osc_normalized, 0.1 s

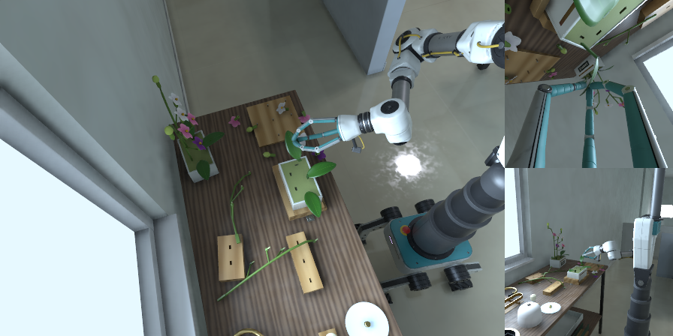R 539 -270 183, 87 -23 -43, 49 39 78, 4, tips 0 -12 199, 7 4 199, -3 4 199. Base. Camera 686 281 1079, 1 -48 -88, -98 18 -10

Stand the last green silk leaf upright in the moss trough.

[-0.007, 0.007, -0.008, 0.000, 0.000, 0.000, 1.00, 0.000, 0.000, 0.000, 0.000, 0.000, 0.000, 0.000, 0.000, 0.000, 0.000, 0.000, 0.000]
